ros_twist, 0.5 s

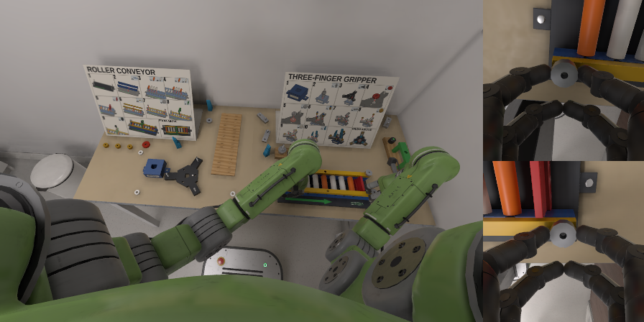R 373 -458 81, 0 0 -100, 3 -100 0, 22, tips 19 -19 146, 18 19 146, -18 7 142, -18 -7 142. L 371 -138 79, 0 0 -100, 7 -100 0, 22, tips 19 19 146, 18 -19 146, -18 -8 142, -18 7 142. Base. Camera 97 3 800, 47 4 -88, 8 -100 0

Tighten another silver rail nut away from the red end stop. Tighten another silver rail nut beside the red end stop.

right_twist: {linear: {x: 0.000, y: -0.001, z: 0.000}, angular: {x: 0.00, y: 0.00, z: 0.03}}
right_gripper: {position: 0.031}
right_thumb: {thumb_x: 0.000, thumb_y: -0.010, thumb_z: 0.000}
right_index: {index_x: 0.000, index_y: 0.009, index_z: 0.000}
right_middle: {middle_x: 0.000, middle_y: 0.027, middle_z: 0.007}
right_ring: {ring_x: 0.000, ring_y: -0.028, ring_z: 0.007}
left_twist: {linear: {x: 0.000, y: 0.000, z: 0.000}, angular: {x: 0.00, y: 0.00, z: 0.03}}
left_gripper: {position: 0.029}
left_thumb: {thumb_x: 0.000, thumb_y: 0.006, thumb_z: 0.000}
left_index: {index_x: 0.000, index_y: -0.007, index_z: 0.000}
left_middle: {middle_x: 0.000, middle_y: -0.023, middle_z: 0.007}
left_ring: {ring_x: 0.000, ring_y: 0.023, ring_z: 0.007}
cmd_vel: {linear: {x: 0.000, y: 0.000}, angular: {z: 0.000}}
